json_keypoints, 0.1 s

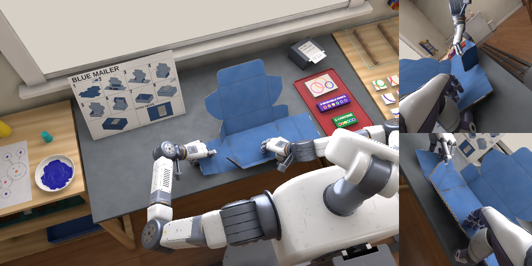R 381 -52 19, -4 0 -100, 87 50 -3, 57, tips 15 11 124, 21 82 125, 4 83 125, -12 84 121, -27 86 109. L 443 221 8, 3 -27 -96, -9 96 -28, 29, tips 16 -17 107, 16 -77 108, 6 -44 75, -10 -40 66, -21 -39 59. Base. Camera -97 369 1349, 44 -11 -89, -24 -97 0
{"right": {"points": [386.0, -51.4, 138.4, 348.0, -71.1, 19.8, 414.9, -32.6, 17.2], "thumb": [15.3, 10.6, 124.5], "index": [20.7, 82.4, 125.3], "middle": [4.0, 83.2, 125.0], "ring": [-12.3, 83.6, 121.5], "little": [-27.1, 86.0, 109.2]}, "left": {"points": [439.0, 254.5, 123.0, 440.5, 244.8, 0.9, 444.6, 198.2, 14.4], "thumb": [15.7, -16.6, 106.8], "index": [16.0, -77.0, 107.7], "middle": [6.2, -43.6, 74.5], "ring": [-9.6, -40.3, 66.0], "little": [-20.8, -39.4, 59.5]}, "base": [0.0, 0.0, 0.000]}

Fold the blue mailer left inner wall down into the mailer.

{"right": {"points": [389.7, -51.8, 128.7, 344.6, -74.8, 11.8, 418.8, -32.2, 6.1], "thumb": [15.5, 10.7, 124.4], "index": [20.5, 83.1, 125.3], "middle": [4.0, 101.0, 127.2], "ring": [-12.4, 83.8, 121.5], "little": [-27.1, 85.8, 109.3]}, "left": {"points": [439.5, 266.8, 129.9, 441.8, 243.0, 9.8, 445.9, 197.8, 28.9], "thumb": [15.8, -16.5, 106.8], "index": [15.7, -77.0, 107.7], "middle": [6.2, -43.7, 74.8], "ring": [-9.6, -40.3, 65.2], "little": [-21.4, -39.3, 58.8]}}
